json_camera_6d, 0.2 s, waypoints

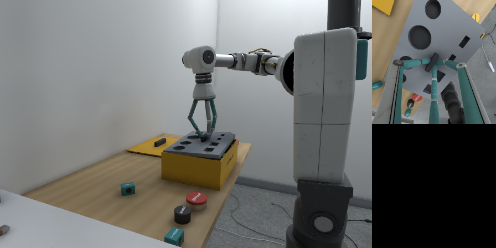R 78 49 864, 7 97 23, 93 2 -36, 6, tips 0 -17 198, 3 4 199, -5 4 197. Base. Camera 343, 2 -98 -19
{"arm": {"position": [0.078, 0.049, 0.864], "rotation": [0.357, -0.240, 0.903, 0.931, 0.020, -0.363], "gripper": 0.006, "thumb": [0.000, -0.017, 0.198], "index": [0.003, 0.004, 0.199], "middle": [-0.005, 0.004, 0.197]}, "base": [0.000, 0.000, 0.000]}

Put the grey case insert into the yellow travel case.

{"arm": {"position": [0.078, 0.058, 0.865], "rotation": [0.360, -0.212, 0.908, 0.933, 0.068, -0.354], "gripper": 0.020, "thumb": [0.000, 0.004, 0.191], "index": [-0.020, -0.016, 0.185], "middle": [0.017, -0.010, 0.186]}, "base": [0.000, 0.000, 0.000]}
